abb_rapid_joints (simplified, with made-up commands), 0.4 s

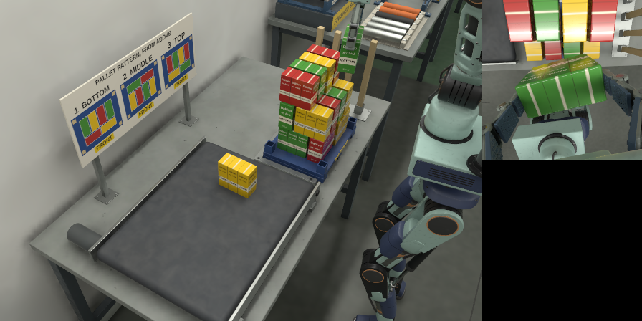R joints -83 25 -116 109 23 83 -44, 361 -73 411, 0 1 -100, 10 -99 -1, 114. Torso joints 424. Base. Camera 174 1191 1065, 29 -66 -69, -91 -41 0
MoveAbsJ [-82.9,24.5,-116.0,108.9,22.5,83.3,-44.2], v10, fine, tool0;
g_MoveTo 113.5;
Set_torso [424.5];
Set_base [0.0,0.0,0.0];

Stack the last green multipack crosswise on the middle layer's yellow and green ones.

MoveAbsJ [-66.0,17.6,-99.8,115.3,18.7,68.9,-35.3], v300, fine, tool0;
g_MoveTo 99.6;
Set_base [0.0,0.2,0.0];
